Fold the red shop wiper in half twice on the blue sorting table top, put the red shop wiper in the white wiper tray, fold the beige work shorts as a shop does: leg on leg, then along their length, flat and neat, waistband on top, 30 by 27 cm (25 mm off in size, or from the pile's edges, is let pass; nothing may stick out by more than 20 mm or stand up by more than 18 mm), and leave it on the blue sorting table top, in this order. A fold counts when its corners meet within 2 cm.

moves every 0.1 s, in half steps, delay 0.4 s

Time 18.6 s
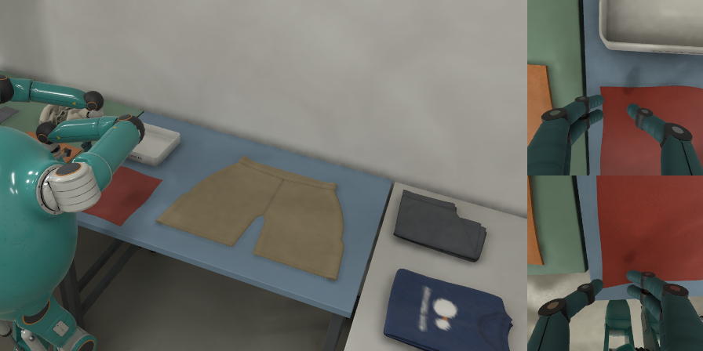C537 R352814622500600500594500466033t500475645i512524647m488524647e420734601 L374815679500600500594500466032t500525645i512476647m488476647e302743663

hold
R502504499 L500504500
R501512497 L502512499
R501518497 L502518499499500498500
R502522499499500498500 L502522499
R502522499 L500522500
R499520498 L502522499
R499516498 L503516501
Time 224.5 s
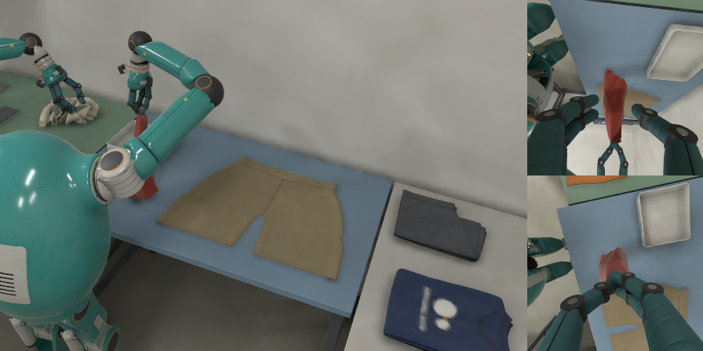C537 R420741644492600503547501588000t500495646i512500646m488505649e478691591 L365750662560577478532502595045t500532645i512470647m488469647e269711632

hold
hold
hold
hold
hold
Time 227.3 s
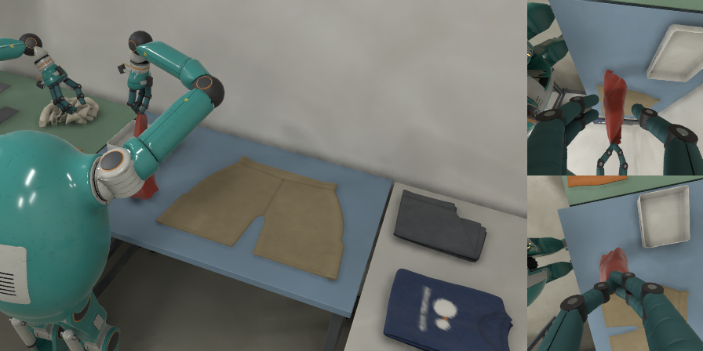C537 R419740644491599504546501589000t500495646i512500646m488505649e479691590 L364751662561576478532502595045t500532645i512470647m488469647e268711631

R493482499512488510500 L495524503496500493500
R493482499512488512500 L495524503496500493500
R493484499512488512500 L495524503498500492500
R495484498512488512500 L496524500496500493500
R493482499512490512500e516500479 L496524500497500495500
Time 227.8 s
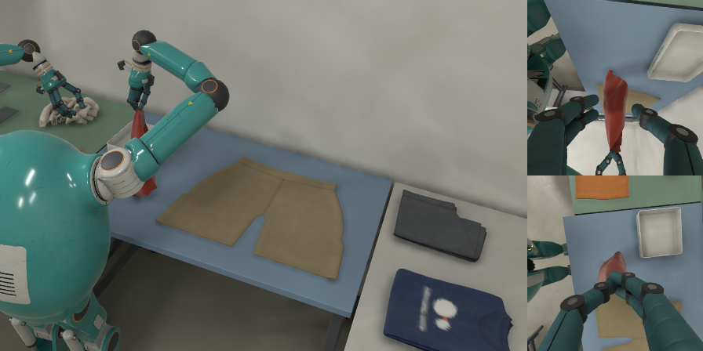C537 R418736644482597513538495592000t500495646i512500646m488505649e483692587 L364756662565573476532502595045t500532645i512470647m488469647e266716631

R494482501512490512500 L496524502499500494500
R493482499512488512500 L495524503496500493500
R496484500512488512500 L495526503496500493500
R496482500512488512500 L496524502499500494500
R495484498512488512500 L495524503497500495500
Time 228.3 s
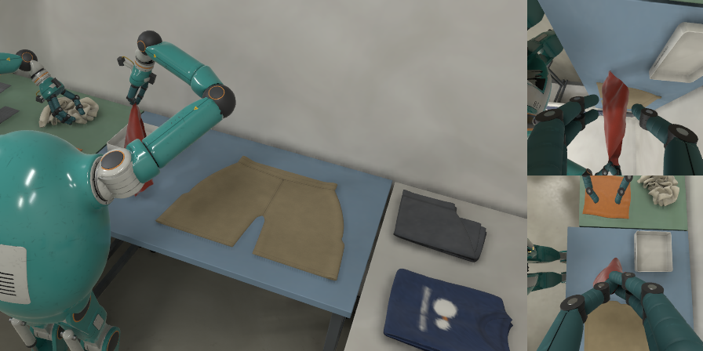C537 R416731644469593521529488595000t500495646i512500646m488505649e488693582 L362762663569568474533502595045t500532645i512470647m488469647e264720630

R493484499512488512500 L495524503496500493500
R494484501510490511500 L496522502498500492500
R496484500509490509500 L496520500499500494500
R496488500509492509500 L496518500498500496500
R496490500508494507500 L496516502498500496500
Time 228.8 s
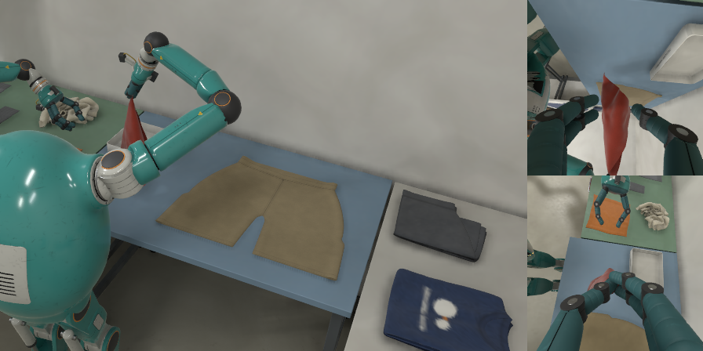C537 R414726644456585528520479596000t500495646i512500646m488505649e492696578 L361769663573562473533503594045t500532645i512470647m488469647e263726629

R497492499507494505500 L498512501498500496500
R498494501 L498508501
R500498500501498502500
hold
R500500500
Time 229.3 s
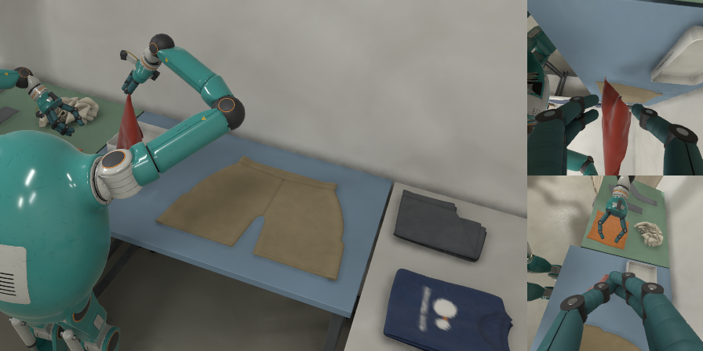C537 R412723644447579531514472595000t500495646i512500646m488506649e494698575 L360774664576558472533503594045t500532645i512470647m488469647e262729629

hold
hold
hold
hold
hold
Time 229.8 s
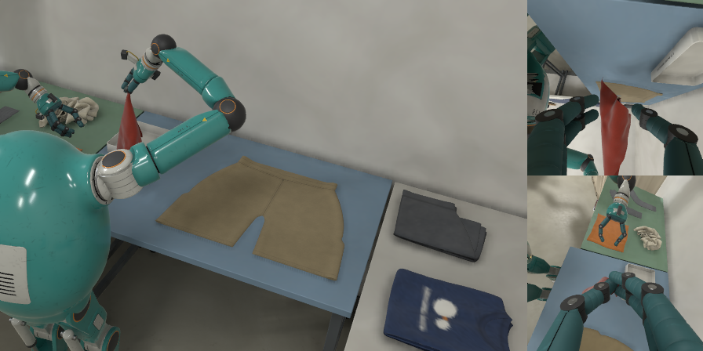C537 R412722644446578531513471595000t500495646i512500646m488506649e494698575 L360775664577558472533503594045t500532645i512470647m488469647e262730629

hold
hold
hold
hold
hold
